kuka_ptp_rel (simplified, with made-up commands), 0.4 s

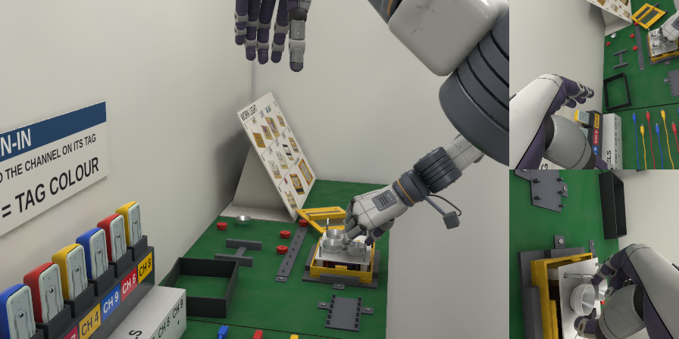R joints 1 51 -59 133 -23 -69 26, 353 -193 70, 37 -43 -82, 76 65 0, 29, tips 15 16 124, 15 77 125, 6 44 74, -10 41 65, -21 39 59. L joints 76 68 -41 111 112 -91 -17, 440 270 479, 0 0 -100, -42 91 0, 96, tips 15 12 123, 21 -106 124, 4 -106 125, -13 -107 122, -28 -104 102. Torso joints 763. Base. Camera 307 1038 538, 20 -95 -25, -98 -22 2

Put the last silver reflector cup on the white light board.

R: PTP_REL {A1 4.95, A2 3.78, A3 5.46, A4 6.78, A5 12.03, A6 -4.91, A7 -3.22}
R: GRIP(30.3)
R: SET_ring({ring_x 0.0, ring_y -0.5, ring_z 0.9})
L: PTP_REL {A1 0.03, A2 -0.14, A3 -0.07, A4 -0.09, A5 -0.10, A6 -0.03, A7 0.02}
